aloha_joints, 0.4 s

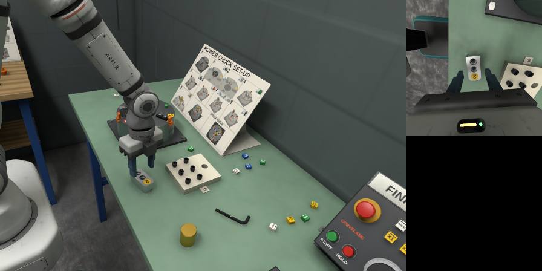R joints 4 13 135 0 32 -103, 413 -27 927, 0 0 -100, 99 16 0, 51. Torso joints 493. Base. Camera 146 -556 1474, 55 60 -58, 79 -61 12
[0.076, 0.225, 2.359, 0.000, 0.555, -1.805, 0.46, 0.493, 0.000, 0.000, 0.000]

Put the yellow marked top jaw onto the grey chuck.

[0.084, 0.275, 2.373, 0.000, 0.491, -1.804, 0.46, 0.493, 0.000, 0.000, 0.000]
